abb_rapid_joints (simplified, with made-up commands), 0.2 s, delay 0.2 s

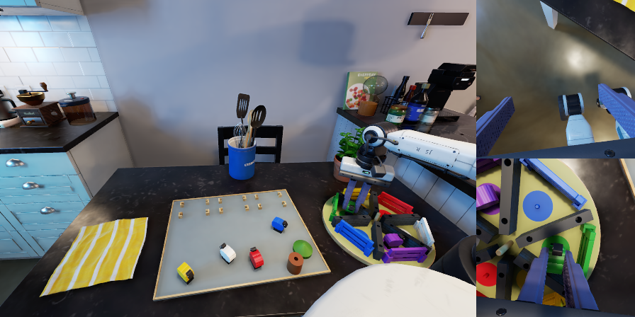R joints 93 111 -99 92 -92 84 -128, 235 -653 60, -1 0 -100, 94 34 -1, 21. L joints 104 49 -87 115 104 -98 67, 396 194 200, 0 0 -100, 0 -100 0, 128. Torso joints 304. Base. Head -42 31. Camera 137 -61 526, 64 -57 -51, -67 -74 0
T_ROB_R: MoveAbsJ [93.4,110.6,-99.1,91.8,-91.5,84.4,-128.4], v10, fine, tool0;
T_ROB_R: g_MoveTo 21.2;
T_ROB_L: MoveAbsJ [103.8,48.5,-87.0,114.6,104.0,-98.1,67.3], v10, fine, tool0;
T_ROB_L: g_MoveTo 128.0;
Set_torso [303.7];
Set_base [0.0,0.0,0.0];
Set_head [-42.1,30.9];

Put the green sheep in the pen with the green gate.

T_ROB_R: MoveAbsJ [93.3,110.7,-99.5,91.9,-91.6,83.6,-128.4], v20, fine, tool0;
T_ROB_R: g_MoveTo 0.1;
